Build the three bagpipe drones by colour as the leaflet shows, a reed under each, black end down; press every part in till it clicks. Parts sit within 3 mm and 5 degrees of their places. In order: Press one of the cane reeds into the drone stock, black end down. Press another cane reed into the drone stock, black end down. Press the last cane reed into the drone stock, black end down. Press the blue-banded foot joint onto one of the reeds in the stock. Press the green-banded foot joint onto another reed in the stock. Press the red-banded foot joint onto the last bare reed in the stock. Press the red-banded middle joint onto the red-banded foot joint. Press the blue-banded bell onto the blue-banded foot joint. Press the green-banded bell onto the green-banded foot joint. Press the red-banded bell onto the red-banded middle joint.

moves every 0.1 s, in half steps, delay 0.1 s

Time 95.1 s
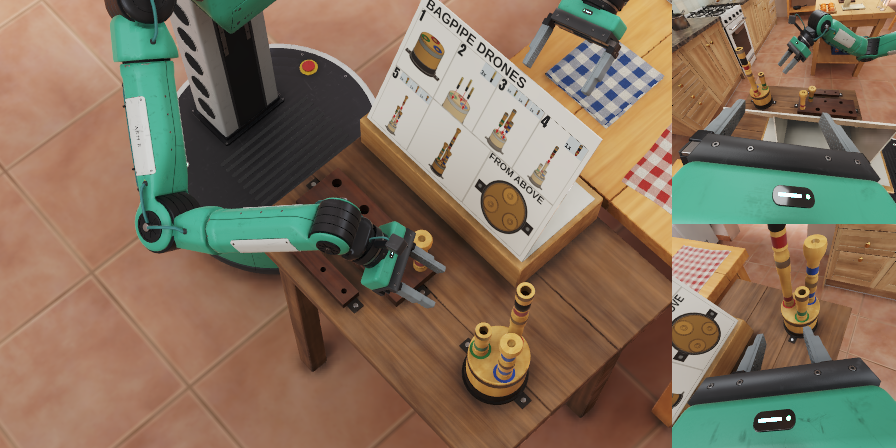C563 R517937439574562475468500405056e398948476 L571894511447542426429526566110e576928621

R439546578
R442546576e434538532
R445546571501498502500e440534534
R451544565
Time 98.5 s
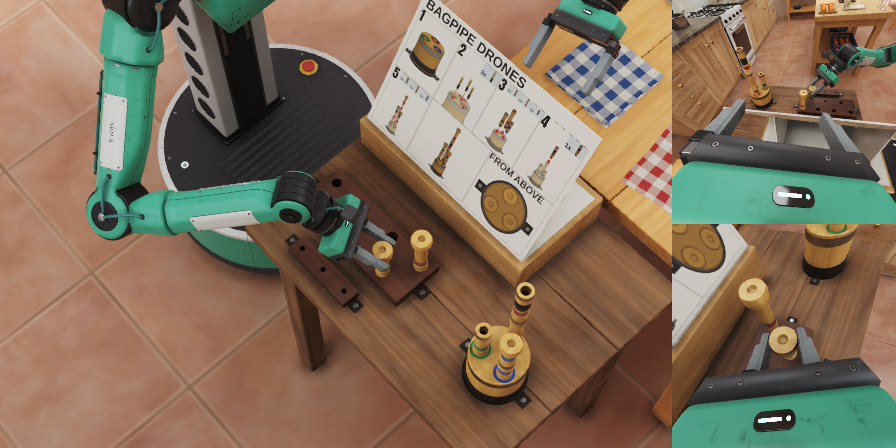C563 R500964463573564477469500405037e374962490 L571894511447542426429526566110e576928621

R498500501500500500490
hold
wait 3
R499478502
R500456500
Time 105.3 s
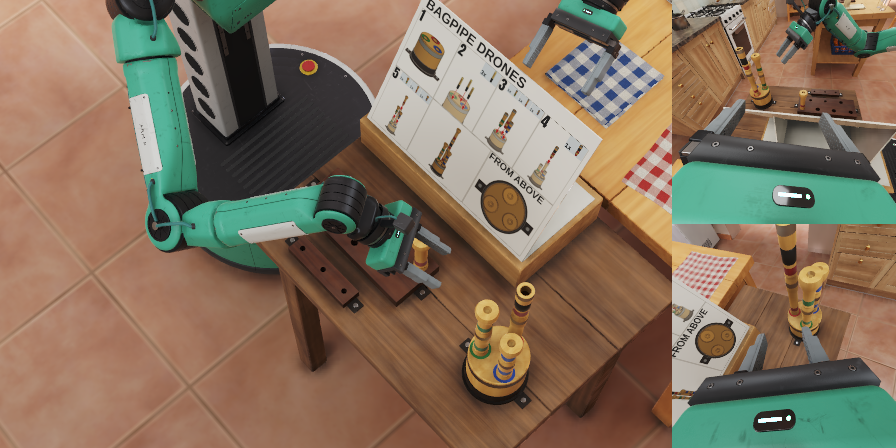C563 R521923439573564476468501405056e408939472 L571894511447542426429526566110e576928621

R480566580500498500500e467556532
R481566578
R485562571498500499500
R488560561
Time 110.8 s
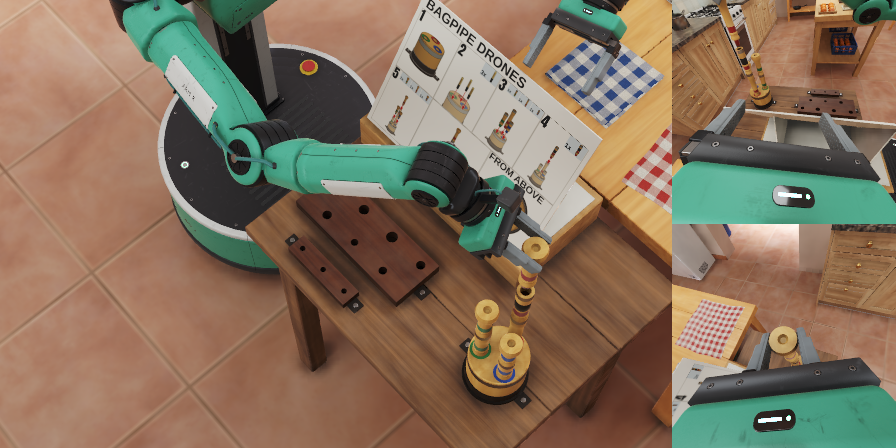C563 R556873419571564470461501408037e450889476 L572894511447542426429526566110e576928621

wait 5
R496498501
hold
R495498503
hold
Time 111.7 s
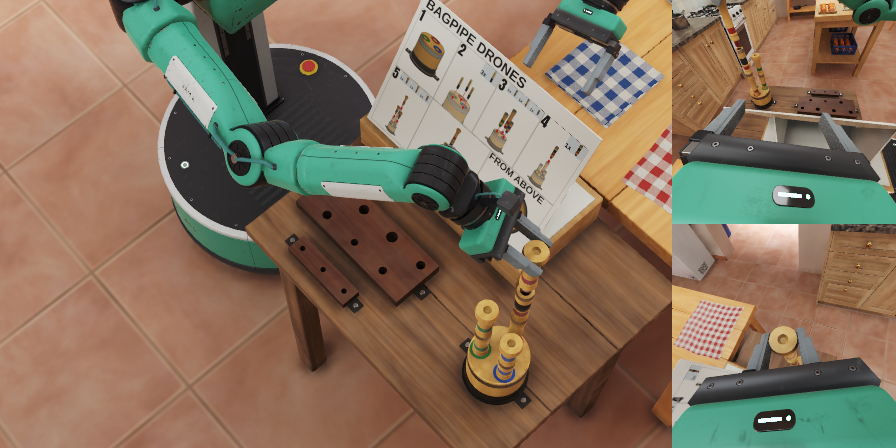C563 R556874418571564470461501408037e450889476 L571894511447542426429526566110e576928621

R496500501
R496508501
R496516501
R496524501
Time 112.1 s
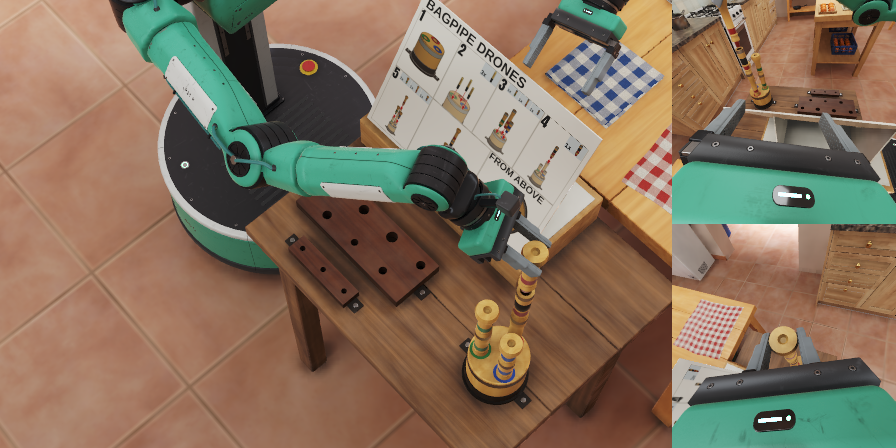C563 R555875418571564470461501408037e450890476 L571894511447542426429526566110e576928621

R496530501
R498534499502502501500
R500528500501502502500
R498526499501500504500
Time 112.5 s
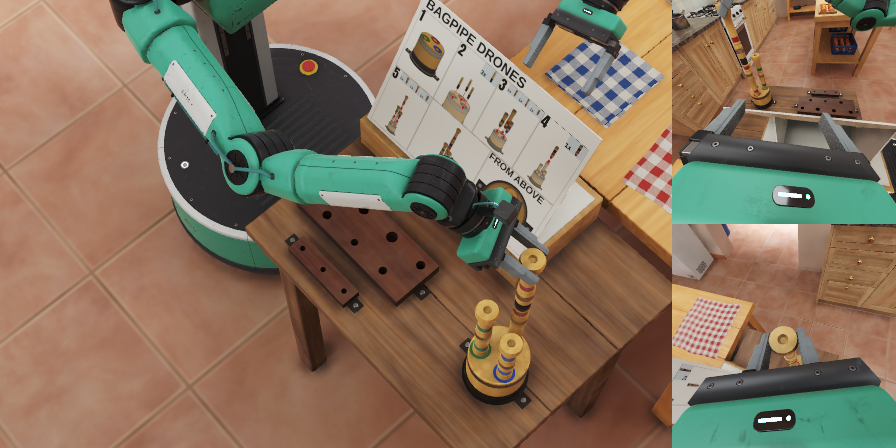C563 R555881418571564470460501408037e448895475 L571894511447542426429526566110e576928621

R499536496505500506500
R500542494
R502546492506500508500
R502546492
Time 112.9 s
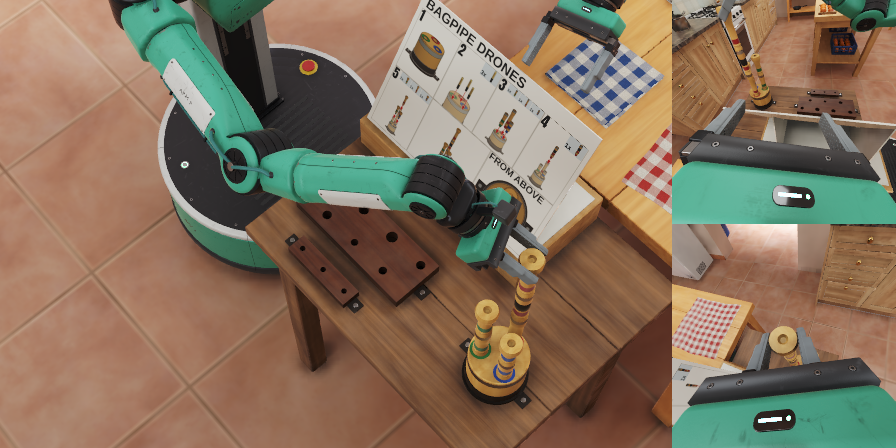C563 R555881418571564470460501408037e448895475 L571894512447542426429526565110e576928621

hold
hold
R499528496503500505500
R499512498501500502500
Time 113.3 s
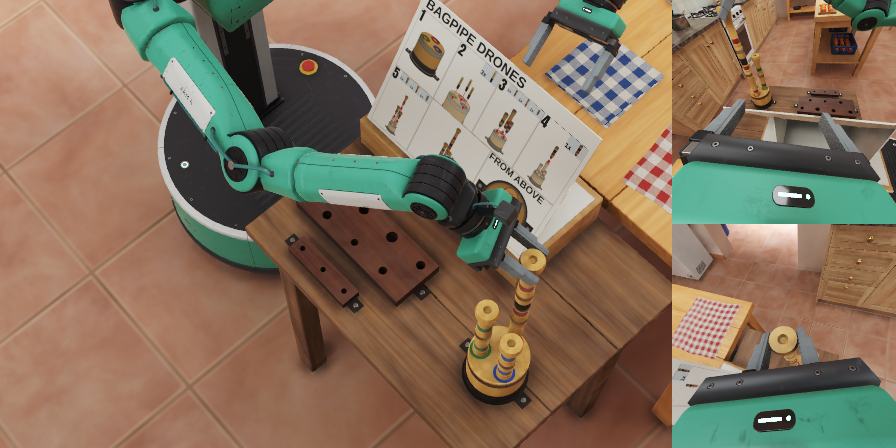C563 R555881418571564470460501408037e448895475 L571894512447542426429526565110e576928621

R498502499502500501500
R497494503500500500500
R497492503499500498500
R495492503
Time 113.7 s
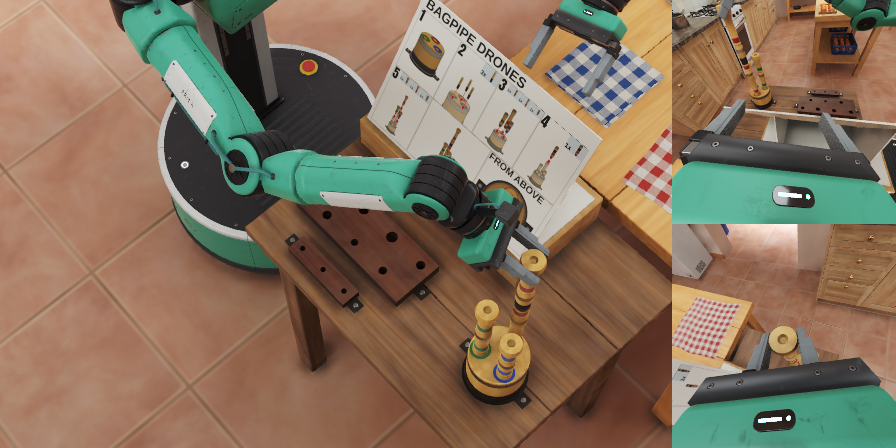C563 R555881418570564470460501408037e448894475 L572894511447542426429526566110e576929621

hold
hold
R495492503500500500510
R495492503500500500509
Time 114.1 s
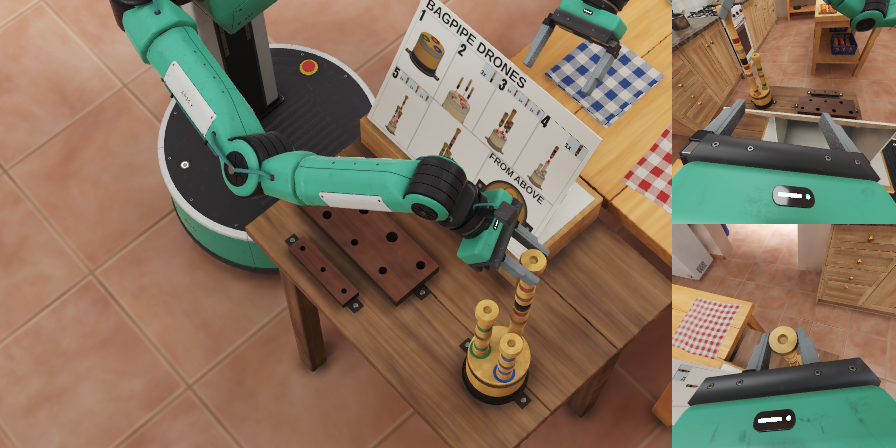C563 R555881418571564470460501408037e448895475 L572894511447542426429526566110e576928621

hold
hold
hold
hold
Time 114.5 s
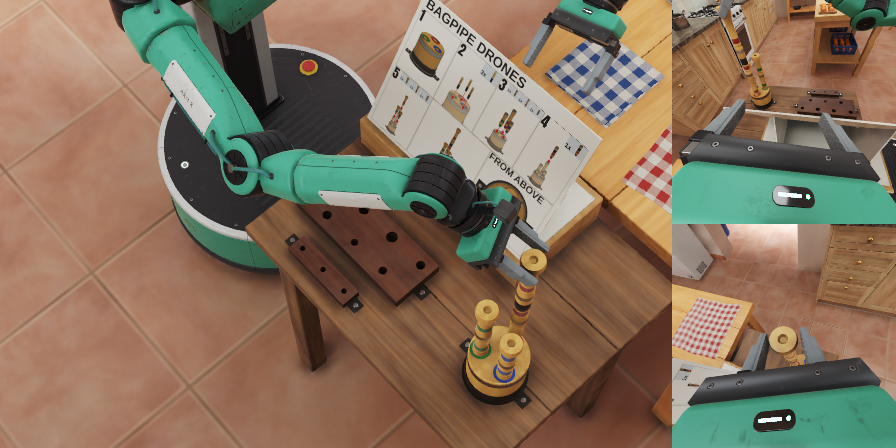C563 R555880418571564470460501408046e448894475 L571894511447542426429526566110e576928621

hold
hold
R485476508e503498503 Le497500495
R470456516500500500534
R444454527
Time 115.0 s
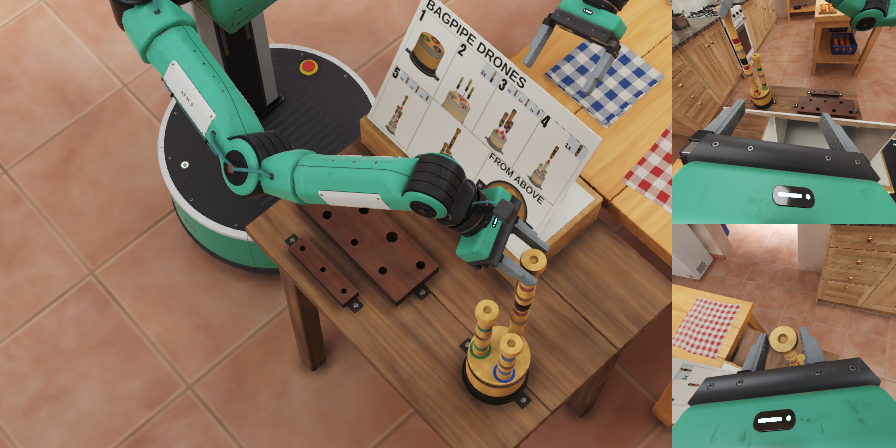C563 R554879419571564470460501408046e448894475 L572894511447542426429526566110e576928621

R419466534
R408478535
R412490534
R426494530
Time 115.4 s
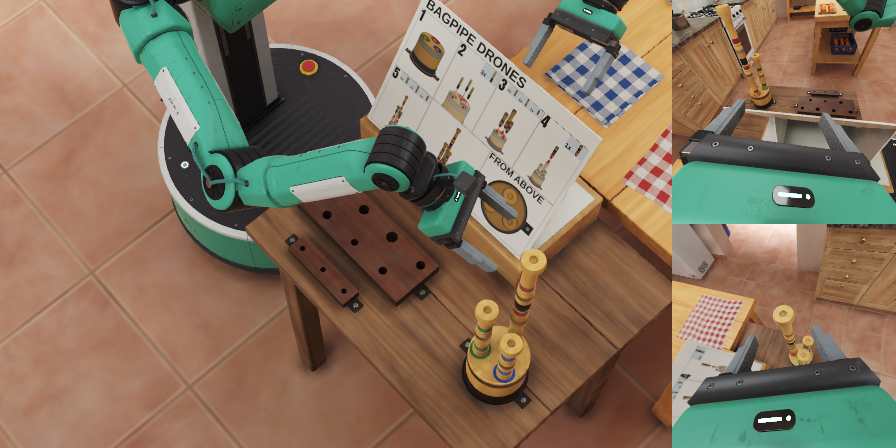C563 R539871425571564469460500408080e437899469 L571894511447542426429526566110e575928621

R443496524e466526490
R461498518e485516495
R476498511
R488498507
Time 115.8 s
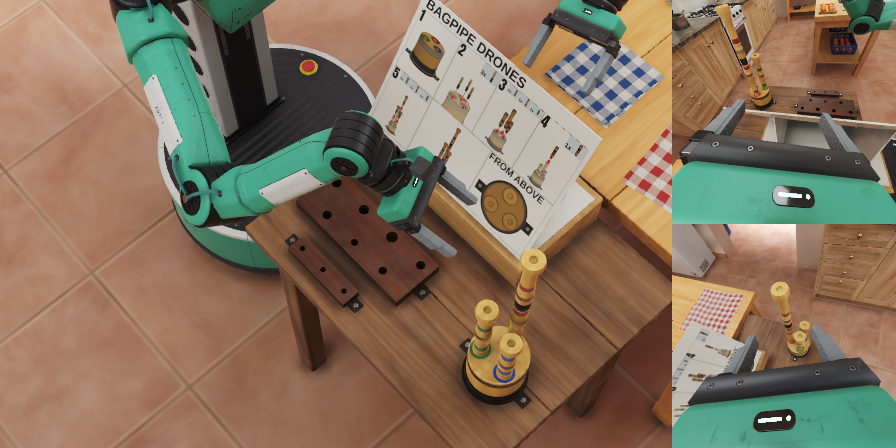C563 R527871431571564470460501408080e429905466 L571894511447542426429526566110e575928621

R495498503
R498498501
hold
hold
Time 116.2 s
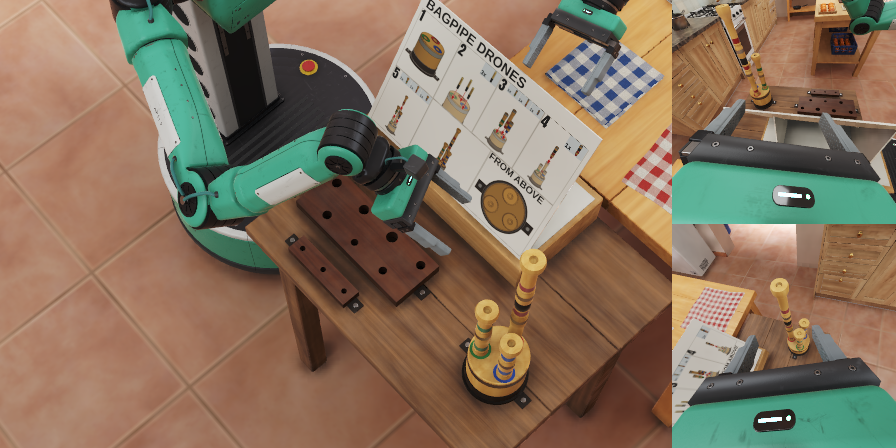C563 R525871431571564470460501408080e428905466 L571894511447542426429526566110e575928621

hold
hold
hold
hold
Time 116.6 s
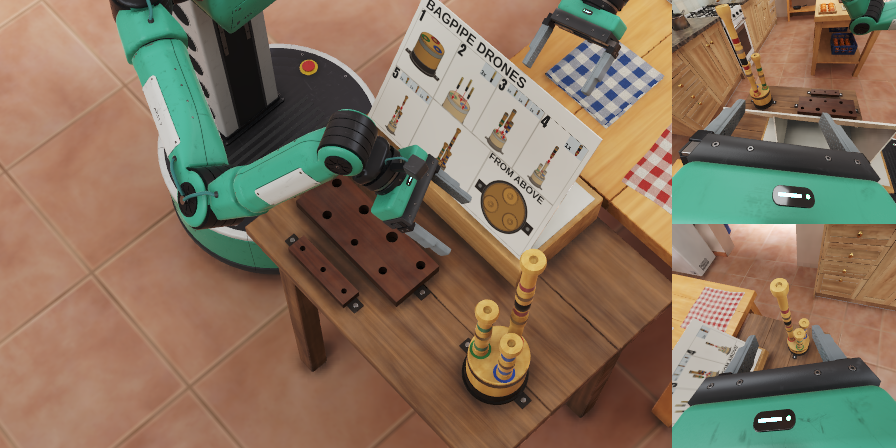C563 R525871431571564470460501408080e428905466 L571894511447542426429526566110e575928621

hold
hold
hold
hold
